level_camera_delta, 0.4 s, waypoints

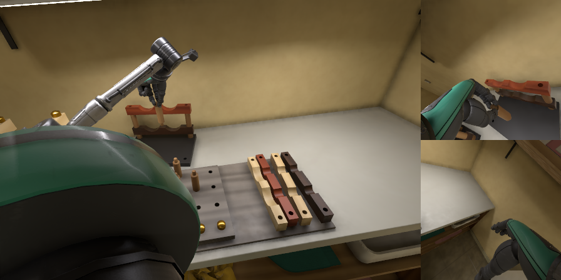R 409 188 80, 0 100 0, 82 0 57, 96, tips 15 -12 123, 21 106 124, 4 106 125, -13 107 122, -28 104 102. L -200 278 643, -13 98 12, 68 18 -71, 4, tips 15 -36 124, 25 -55 126, 7 -55 125, -10 -41 60, -22 -40 54. Base. Head 56 33. Camera 520, -3 57 82, 100 6 0

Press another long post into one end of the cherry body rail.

R500500500 L385431593502486501496t501493498i499503499m500502499r500500500l501500501 B500500500
